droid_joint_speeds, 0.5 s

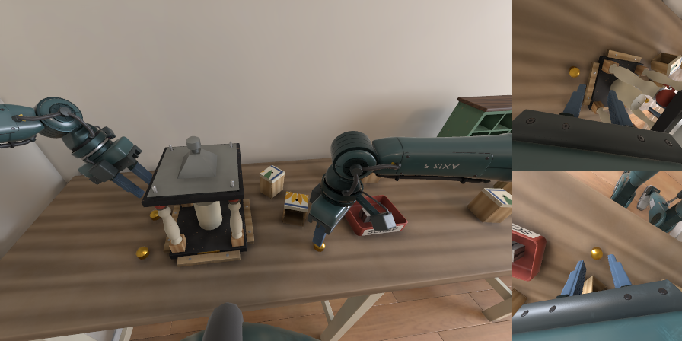R joints 96 54 -101 126 -91 82 -148, 362 -194 63, 0 1 -100, -63 77 0, 41. L joints 114 49 -125 89 -47 62 23, 503 209 113, -1 -47 -88, -1 -88 47, 40. Torso joints 318. Base. Head -7 39. Camera 114 -10 457, 77 -9 -63, -12 -99 0

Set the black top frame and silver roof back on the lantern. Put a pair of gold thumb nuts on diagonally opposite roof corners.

[0.00, 0.00, 0.00, 0.00, 0.00, 0.00, 0.00, 0.63, -0.11, -0.34, 0.01, 0.06, -0.80, 0.24, 0.68, 0.64, -0.001, 0.000, 0.000, 0.000, 0.00, 0.00]
